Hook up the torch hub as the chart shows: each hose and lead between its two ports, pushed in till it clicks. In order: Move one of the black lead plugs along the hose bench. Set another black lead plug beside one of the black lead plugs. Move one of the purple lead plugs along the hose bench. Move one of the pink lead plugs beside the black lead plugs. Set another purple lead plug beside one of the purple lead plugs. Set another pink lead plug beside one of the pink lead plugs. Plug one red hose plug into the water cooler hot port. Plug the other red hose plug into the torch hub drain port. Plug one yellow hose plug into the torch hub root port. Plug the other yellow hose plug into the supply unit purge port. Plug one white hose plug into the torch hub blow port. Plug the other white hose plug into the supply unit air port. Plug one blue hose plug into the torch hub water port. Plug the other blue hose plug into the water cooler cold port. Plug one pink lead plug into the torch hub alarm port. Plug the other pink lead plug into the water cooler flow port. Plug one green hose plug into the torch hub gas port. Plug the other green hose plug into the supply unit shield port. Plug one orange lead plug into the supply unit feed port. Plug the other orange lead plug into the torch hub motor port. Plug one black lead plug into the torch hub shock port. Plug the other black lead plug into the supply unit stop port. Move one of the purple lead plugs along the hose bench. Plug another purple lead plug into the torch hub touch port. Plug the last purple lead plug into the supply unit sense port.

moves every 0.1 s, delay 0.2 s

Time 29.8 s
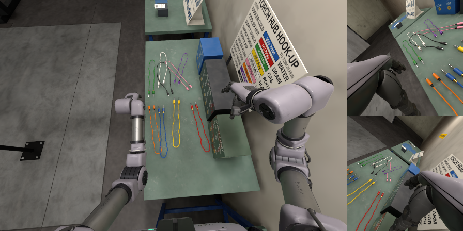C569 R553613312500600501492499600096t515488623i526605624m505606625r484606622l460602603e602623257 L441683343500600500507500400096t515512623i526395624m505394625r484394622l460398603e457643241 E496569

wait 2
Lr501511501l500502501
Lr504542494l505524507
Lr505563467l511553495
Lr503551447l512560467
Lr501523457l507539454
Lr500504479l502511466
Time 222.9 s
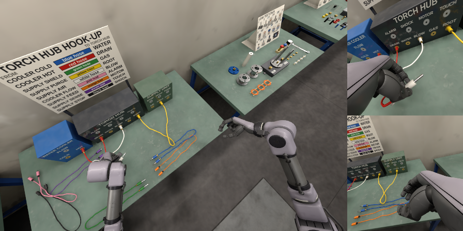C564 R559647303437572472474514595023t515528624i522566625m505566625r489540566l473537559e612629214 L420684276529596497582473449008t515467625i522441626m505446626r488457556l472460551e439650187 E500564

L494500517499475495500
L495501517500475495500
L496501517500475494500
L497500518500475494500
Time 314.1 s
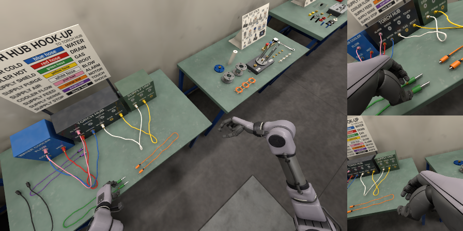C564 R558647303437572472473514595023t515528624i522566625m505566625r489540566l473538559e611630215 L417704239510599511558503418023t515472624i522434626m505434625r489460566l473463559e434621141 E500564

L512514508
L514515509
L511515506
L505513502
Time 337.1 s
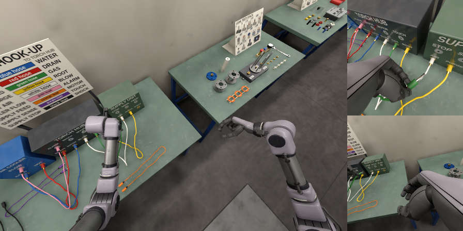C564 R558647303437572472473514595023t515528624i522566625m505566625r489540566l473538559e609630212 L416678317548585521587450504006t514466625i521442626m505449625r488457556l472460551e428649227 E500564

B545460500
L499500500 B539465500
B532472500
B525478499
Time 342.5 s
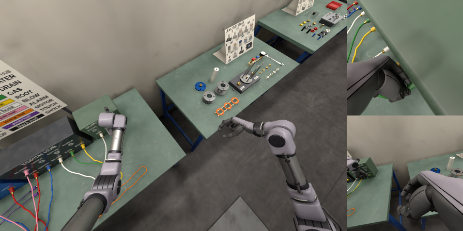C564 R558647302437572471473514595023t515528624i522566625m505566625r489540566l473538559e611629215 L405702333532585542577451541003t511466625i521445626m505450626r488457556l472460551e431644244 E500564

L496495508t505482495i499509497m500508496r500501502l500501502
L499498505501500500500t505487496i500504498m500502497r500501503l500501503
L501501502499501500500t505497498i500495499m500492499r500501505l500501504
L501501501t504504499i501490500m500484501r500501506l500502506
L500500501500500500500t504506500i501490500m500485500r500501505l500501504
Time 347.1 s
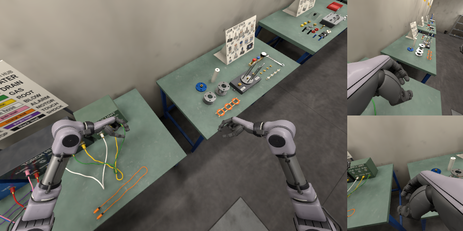C564 R558647303437572472473514595023t515528624i522566625m505566625r489540566l473538559e611630215 L437647303563572471473486405022t515472624i522434626m505434625r489460566l473462559e384630215 E500564

B496537539
B495544547
B494551555
B494555560
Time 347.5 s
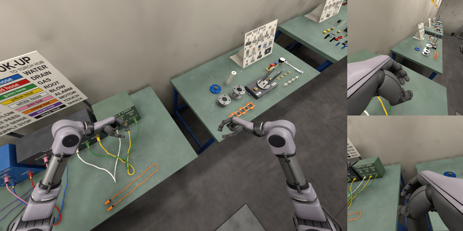C564 R558647303437572472473514595023t515528624i522566625m505566625r489540566l473538559e611630215 L437647303563572471473486405022t515472624i522434626m505434625r489460566l473462559e384630215 E500564

B493561567
B491565572
B490569575
B490570577
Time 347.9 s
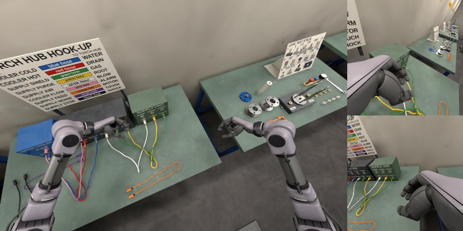C564 R558647303437572471473514595023t515528624i522566625m505566625r489540566l473538559e611630215 L437647303563572472473486405022t515472624i522434626m505434625r489460566l473462559e384630215 E500564

B490571578
B490572579
B490572578
B491569576
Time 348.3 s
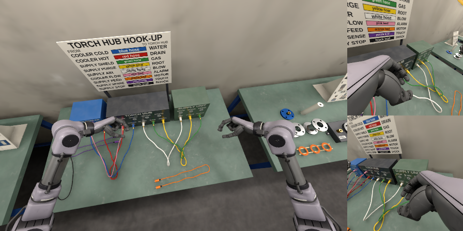C564 R558647303437572471473514595023t515528624i522566625m505566625r489540566l473538559e611630215 L437647303563572472473486405022t515472624i522434626m505434625r489460566l473462559e384630215 E500564

B491564571
B492561567
B493558563
B494553557
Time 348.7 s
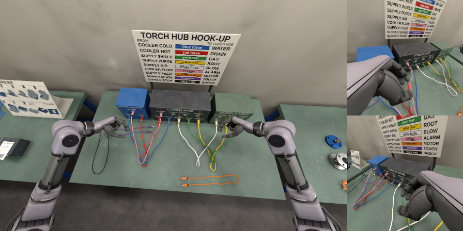C564 R558647303437572471473514595023t515528624i522566625m505566625r489540566l473538559e611630215 L437647303563572472473486405022t515472624i522434626m505434625r489460566l473462559e384630215 E500564

B495544549
B496538541
L501500500 B497530532
B498523525
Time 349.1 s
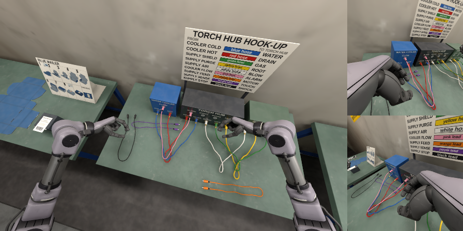C564 R558647303437572471473514595023t515528624i522566625m505566625r489540566l473538559e613630213 L437647303563572472473486405022t515472624i522434626m505434625r489460566l473462559e386630216 E500564

B499513516
hold
hold
hold
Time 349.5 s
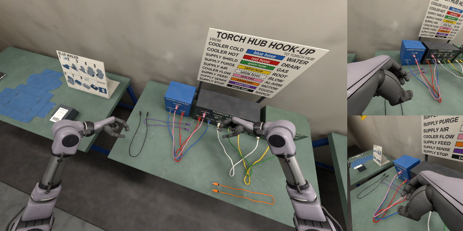C564 R558647303437572472473514595023t515528624i522566625m505566625r489540566l473538559e611630215 L437647303563572472473486405022t515472624i522434626m505434625r489460566l473462559e384630215 E500564

hold
hold
hold
hold
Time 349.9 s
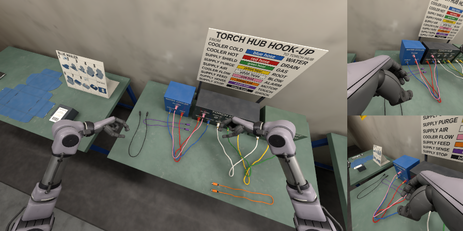C564 R558647303437572472473514595023t515528624i522566625m505566625r489540566l473538559e611630215 L437647303563572471473486405022t515472624i522434626m505434625r489460566l473462559e384630215 E500564

R501504492
R502509482500500499500
R503520470501502496500
R503529463503504493500
R503535460504505490500
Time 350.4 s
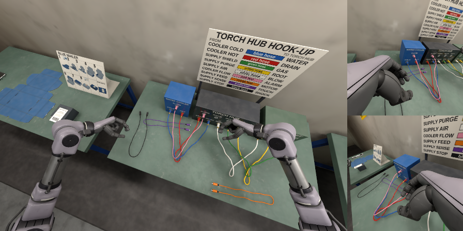C564 R559651296438574473475514596023t515528624i522566625m505566625r489540566l473538559e616625207 L437647303563572471473486405022t515472624i522434626m505434625r489460566l473462559e384630215 E500564

R503535460505505488500
R502534461506505487500
R502533462505505486500
R501533463505505486500
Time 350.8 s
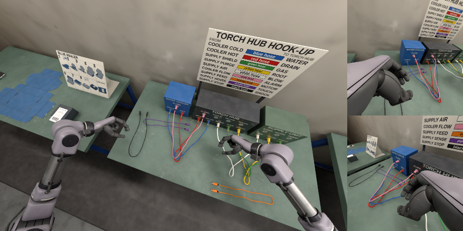C564 R561666280450585483484510598023t515528624i522566625m505566625r489540566l473538559e615622186 L437647303563572471473486405022t515472624i522434626m505434625r489460566l473462559e384630215 E500564

R501533463505505485500
R501534462505505485500
R501534462505505485500
R502535463504504485500
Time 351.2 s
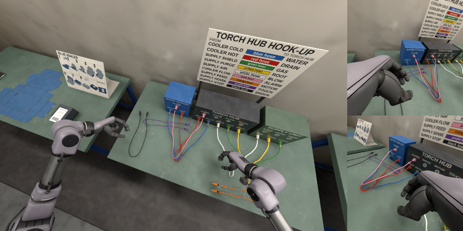C564 R562679266465593492492506600023t515528624i522566625m505566625r489540566l473538559e591629163 L437647303563572471473486405022t515472624i522434626m505434625r489460566l473462559e384630215 E500564

R502536463503504486500
R501535466503503488500
R501533471503503490500
R501527481502502493500
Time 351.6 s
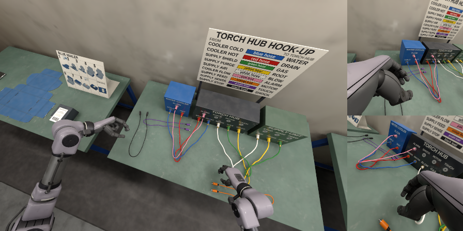C564 R563694251484599499499501600023t515528624i522566625m505566625r489540566l473538559e565627147 L437647303563572471473486405022t515472624i522434626m505434625r489460566l473462559e384630215 E500564

R501518490
R501509496500500499500
R500504498500500499500
hold
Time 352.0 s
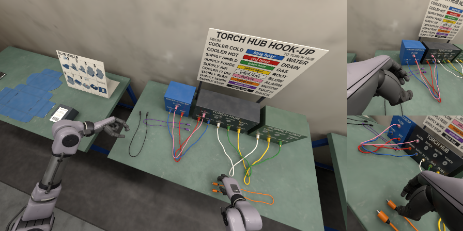C564 R564704244492600502501498600023t515528624i522566625m505566625r489540566l473538559e558625145 L437647303563572471473486405022t515472624i522434626m505434625r489460566l473462559e384630215 E500564

hold
hold
hold
R498506501
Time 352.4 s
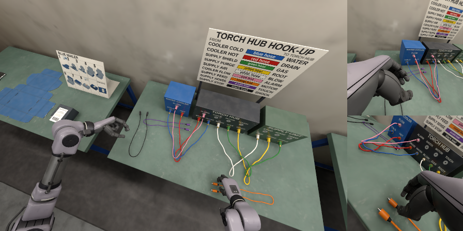C564 R564704244493600502501498600023t515528624i522566625m505566625r489540566l473538559e557625145 L437647303563572471473486405022t515472624i522434626m505434625r489460566l473462559e384630215 E500564

R495513501
R493518500
R494518500
R497515500
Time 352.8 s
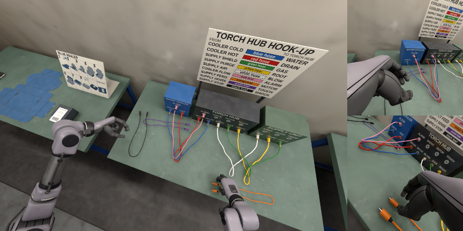C564 R562709244493600502501498600023t515528624i522566625m505566625r489540566l473538559e554627147 L437647303563572471473486405022t515472624i522434626m505434625r489460566l473462559e384630215 E500564

R499510500
hold
hold
hold
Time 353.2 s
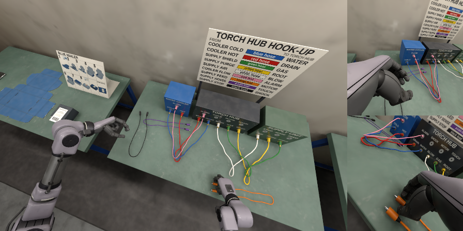C564 R562713244493600502501498600023t515528624i522566625m505566625r489540566l473538559e553629148 L437647303563572471473486405022t515472624i522434626m505434625r489460566l473462559e384630215 E500564

Rt500501500i500498500m500499500
R500501500t500505500i500495500m500495500
R500502500
Rt500505500i499494500m500495500
Rt500506500i499494500m500495500
Rt500507500i499494500m500495500
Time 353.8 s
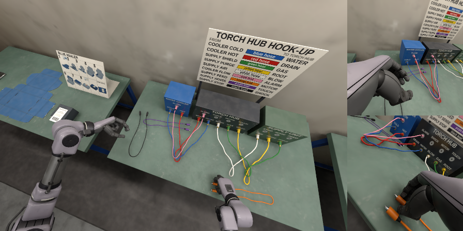C564 R562713244493600502501498600017t515529625i522562625m505561625r489540566l473538559e553629148 L437647303563572471473486405022t515472624i522434626m505434625r489460566l473462559e384630215 E500564

Rt500508499i499494499m500495500
Rt500504499i500499499m500495500
Rm500495500
Rt500508498i500497499m500500499
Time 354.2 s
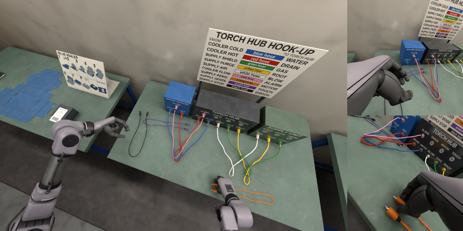C564 R562713244493600501501499600011t515530626i521557626m505555625r489540566l473538559e553629148 L437647303563572471473486405022t515472624i522434626m505434625r489460566l473462559e384630215 E500564

Rt501523493i499490497m500494496r500500498l500500499
Rt503536485i499484494m500488493r500500497l500500497
Rt505542480i498480491m500484491
Rt506539480i498479490r500500497
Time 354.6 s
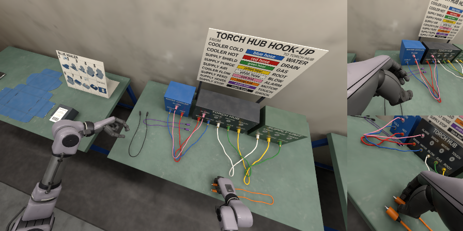C564 R562713244493600501501499600008t515533625i521556625m505554625r489540565l473538559e553629148 L437647303563572471473486405022t515472624i522434626m505434625r489460566l473462559e384630215 E500564

Rt506538481m500483490r500500497l500500498
Rl500500498
Ri498478490r500500497l500500498
R500500500t506535484i498481492m500486492l500501498
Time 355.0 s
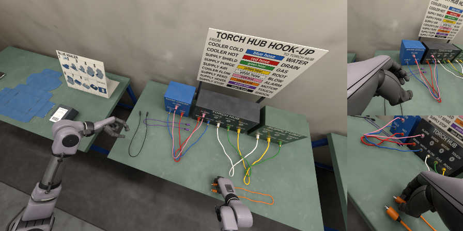C564 R562713244493600502501498600006t514534625i521556625m505554625r489540561l473538556e553629148 L437647303563572471473486405022t515472624i522434626m505434625r489460566l473462559e384630215 E500564

R501492500t505530487i499483493m500488493r500501497l500501498
R504480502t504526490i499485494m500490495l500501498
R513467505498501500500t504523492i499486495m500491496r500501498l500501498
R524458510497503500500t504521493i499487495r500501498
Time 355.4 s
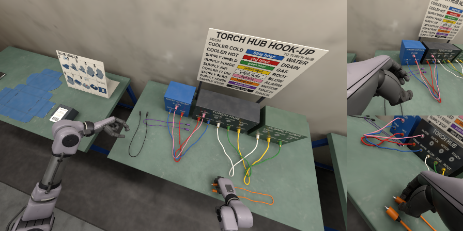C564 R562711244493600502501498600006t515534625i521557626m505554625r488541558l473539553e554627147 L437647303563572471473486405022t515472624i522434626m505434625r489460566l473462559e384630215 E500564

R538461515496505500500t504520493m500491496r500501499l500501499
R547470519495507500500t503519494m500492496r500501499l500501499
R551480522493509500500t503518494i499488495m500493496
R550486523493511500500
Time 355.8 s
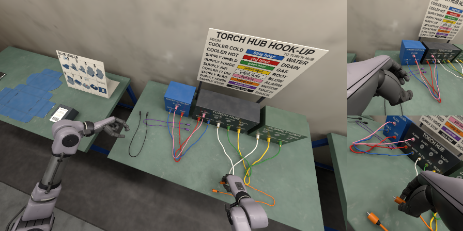C564 R574695248493600498507503600007t515534625i521557626m505554625r488542556l472540551e581623149 L437647303563572471473486405022t515472624i522434626m505434625r489460566l473462559e384630215 E500564

R547491522493514500500t503518494i499489496
R545494520493516501500m500494497
R543495520494518502500
R540496520494519502500t503517495
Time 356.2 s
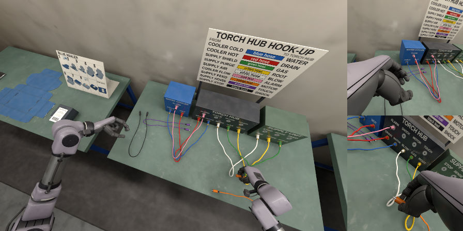C564 R594690257490599488524514596007t515533625i521557626m505554625r488543555l472540551e615610166 L437647303563572471473486405022t515472624i522434626m505434625r489460566l473462559e384630215 E500564

R536497518495521502500
R534497517495522503500
R533497515496522503500
R531496514496522503500
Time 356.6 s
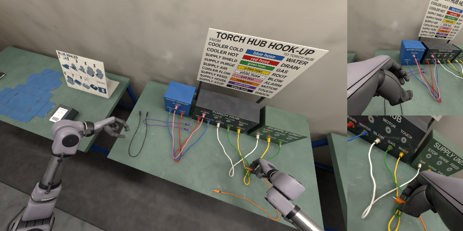C564 R612688266481597484552524582007t515533625i521556626m505554625r488543555l472540551e630597183 L437647303563572471473486405022t515472624i522434626m505434625r489460566l473462559e384630215 E500564

R530497513497523504500
R529497512497523504500
R529497511498523504500
R527497510498523504500
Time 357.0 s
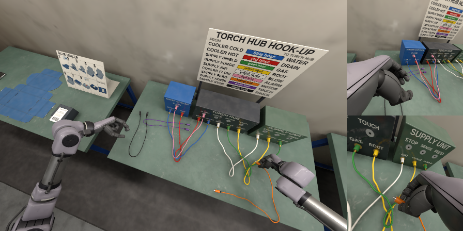C564 R623687271471595487572530562007t515533625i521556626m505554625r488543555l472540551e635590194 L437647303563572471473486405022t515472624i522434626m505434625r489460566l473462559e384630215 E500564

R529497509499523504500
R527497508499523504500
R528496507499523504500
R529496507500523505500
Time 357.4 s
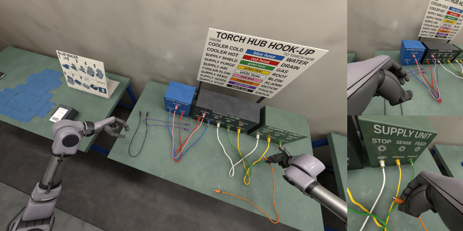C564 R635686276462592496586537534007t515533625i521556626m505554625r488543555l472540551e636588198 L437647303563572471473486405022t515472624i522434626m505434625r489460566l473462559e384630215 E500564

R531495506501522504500
R532495504501523504500
R533495503501522504500
R535495504501521504500
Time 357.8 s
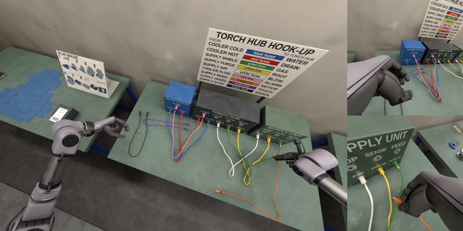C564 R647684279457589510590543504007t515534625i521556626m505554625r488543555l472540551e637587202 L437647303563572471473486405022t515472624i522434626m505434625r489460566l473462559e384630215 E500564

R535498506501518503500
R531502507501515502500
R521506508501510502500
R513507508501506501500
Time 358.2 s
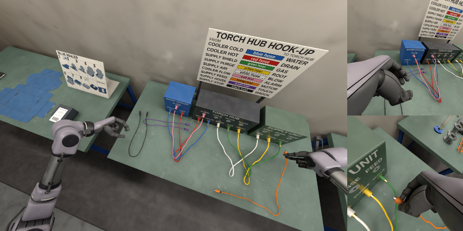C564 R662682282456587525585549479007t515534625i521556626m505554625r488543555l472540551e634596203 L437647303563572471473486405022t515472624i522434626m505434625r489460566l473462559e384630215 E500564

R506505506500503500500
hold
Rt503516495i499488495m500495498
hold
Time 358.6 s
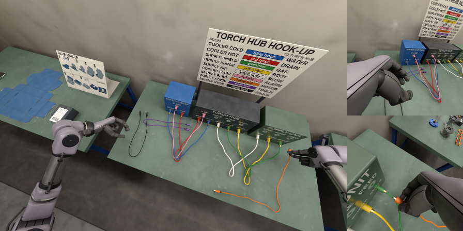C564 R666684284457586529582551473007t515534625i521556626m505554625r488543555l472540551e630605206 L437647303563572471473486405022t515472624i522434626m505434625r489460566l473462559e384630215 E500564

R500500501
R503499506499499500500
R506499513498498500500
R507498519498498501500
